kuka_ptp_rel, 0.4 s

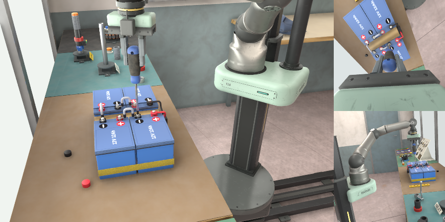R joints -34 63 -94 83 -116 -97 103, 587 -105 1045, 0 0 -100, -42 91 0, 31. Torso joints 484. Camera 1133 392 1312, -70 -51 -50, -58 81 -1

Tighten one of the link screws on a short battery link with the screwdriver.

PTP_REL {A1 0.33, A2 2.99, A3 -3.17, A4 -0.01, A5 3.25, A6 -2.62, A7 24.58}
GRIP(1.0)
SET_torso({t1 1.0})
